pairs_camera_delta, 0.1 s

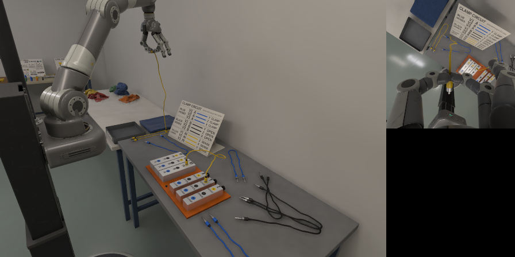R -238 -453 1292, 1 87 50, 91 20 -36, 0, tips 0 -13 158, 30 94 176, 0 8 161, -30 94 176. Base. Camera 1619, 3 -91 -41

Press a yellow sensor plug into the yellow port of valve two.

position x=+0 y=+0 z=+0 thumb thumb_x=+0 thumb_y=+16 thumb_z=-11 index index_x=+0 index_y=+0 index_z=+0 middle middle_x=+0 middle_y=-26 middle_z=-18 ring ring_x=+0 ring_y=+0 ring_z=+0 | base forward=+0 left=+0 turn_left=+0.0
